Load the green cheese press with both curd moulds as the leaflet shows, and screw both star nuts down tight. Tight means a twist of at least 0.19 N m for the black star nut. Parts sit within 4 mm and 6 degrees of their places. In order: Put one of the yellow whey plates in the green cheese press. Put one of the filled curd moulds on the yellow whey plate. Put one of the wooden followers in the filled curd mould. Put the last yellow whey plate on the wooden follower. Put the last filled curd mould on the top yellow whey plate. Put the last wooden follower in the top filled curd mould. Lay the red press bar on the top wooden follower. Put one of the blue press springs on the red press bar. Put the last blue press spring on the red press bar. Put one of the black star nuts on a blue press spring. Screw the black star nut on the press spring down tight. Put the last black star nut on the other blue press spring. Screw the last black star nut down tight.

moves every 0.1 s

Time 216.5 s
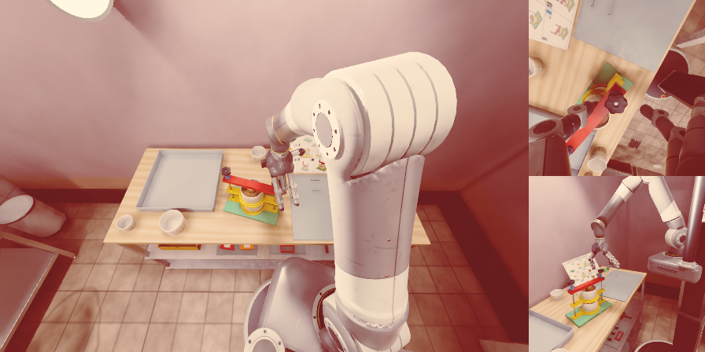C556 R515668361500600501534500406087t500444676i530624658m500555678r470624657e530533290 E519555

R504461490500493500500
R506461483500490500500
R507467478499487500500
R507475474499485499500
R507483475499485499500m500501500
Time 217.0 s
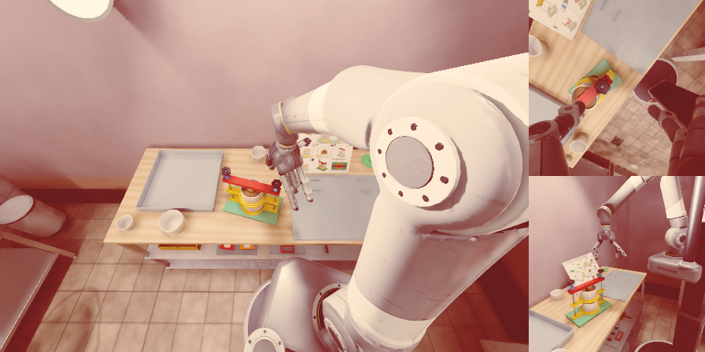C556 R518651352500600501552501414108t500434676i530624657m500565678r470625657e538525273 E519555

R507490477499486500500
R506495481499489500500t500499500
R504497487499492500500
R502498493
R501500497500499499500
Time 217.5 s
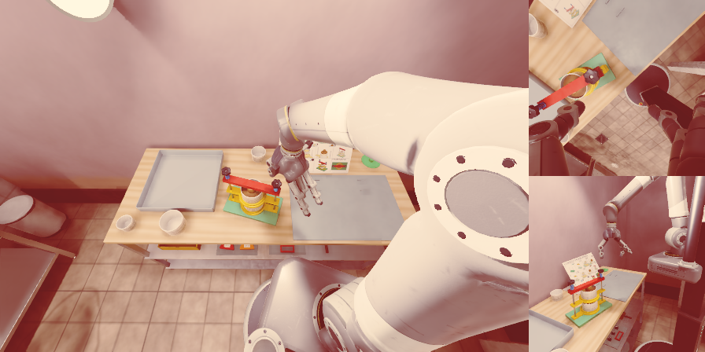C556 R521648343500600501566500425109t500433676i530624657m500565678r470625657e543522264 E519555

hold
hold
hold
hold
hold
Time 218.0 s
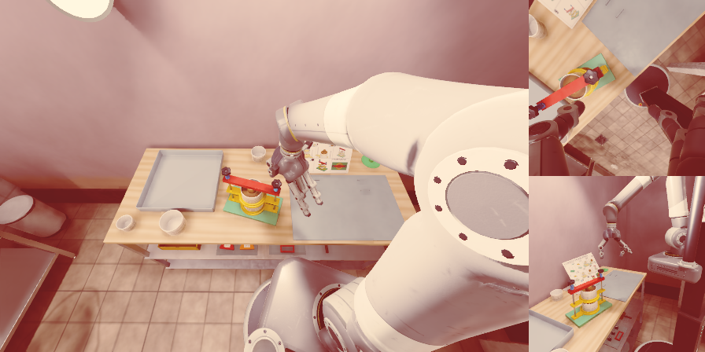C556 R521648343501600501567500425109t500433676i530624657m500565678r470625657e543522264 E519555

hold
hold
hold
hold
hold
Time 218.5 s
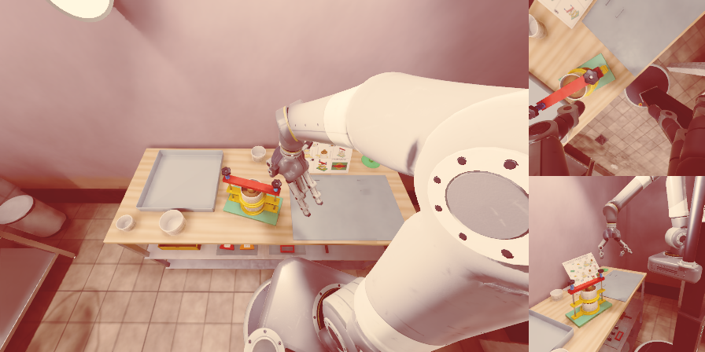C556 R521648343501600501566500425109t500433676i530624657m500565678r470625657e543522264 E519555

done
